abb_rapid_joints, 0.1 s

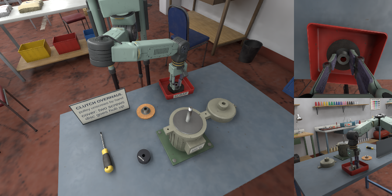R joints 31 104 -96 134 -84 77 99, 507 202 31, 0 0 -100, 6 -100 0, 36. Torso joints 617. Base. Camera 1074 -124 628, -66 16 -74, 32 95 -8
MoveAbsJ [30.7,103.7,-95.5,134.3,-84.1,76.6,98.7], vmax, fine, tool0;
g_MoveTo 35.7;
Set_torso [616.8];
Set_base [0.0,0.0,0.0];

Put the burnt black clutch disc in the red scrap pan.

MoveAbsJ [30.8,103.8,-95.4,134.3,-84.0,76.7,98.6], vmax, fine, tool0;
g_MoveTo 41.9;
